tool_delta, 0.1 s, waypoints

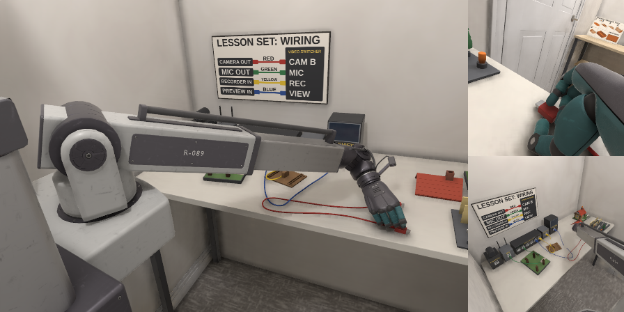R 410 589 721, 41 86 -31, -14 -28 -95, 7, tips 18 29 104, 18 66 105, 6 36 87, -8 31 78, -18 32 71. Base. Camera 596, -3 43 90, 100 8 0

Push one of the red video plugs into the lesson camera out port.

R496510503501500501501t500501500i500500500m500501500r500499500l500500501 B500500500
